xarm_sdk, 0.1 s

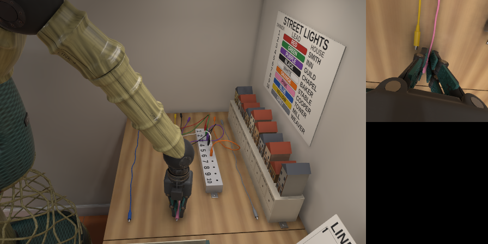R 652 -415 19, 0 1 -100, 91 -42 0, 9. Base. Camera 483 -939 718, 27 79 -55, 95 -32 1
arm.set_servo_cartesian([651.5, -414.7, 18.7, -179.9, -0.4, 64.9])
arm.set_gripper_position(72)
base.move(0.0, 0.0, 0.0)

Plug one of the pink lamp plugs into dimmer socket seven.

arm.set_servo_cartesian([651.6, -414.9, 21.9, -180.0, -0.5, 64.9])
arm.set_gripper_position(2)
